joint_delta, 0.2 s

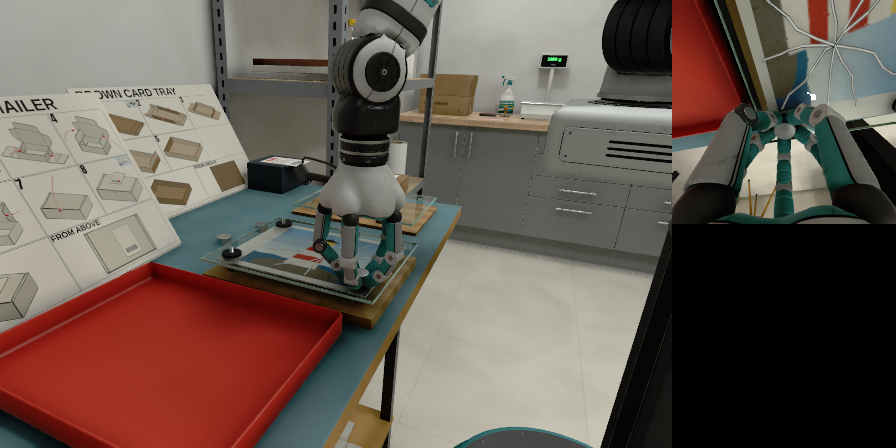R joints -52 34 117 0 29 -159, 346 365 61, 0 0 -100, -86 -50 0, 20, tips 0 -17 145, 18 -6 146, 11 15 146, -10 15 146, -17 -5 146. Torso joints 763. Base. Camera 116 820 315, 48 -81 -34, -86 -51 3

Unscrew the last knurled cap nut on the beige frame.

R500499500499501465499t500499500i501500500m500501500r499500500l499500500 B500500500
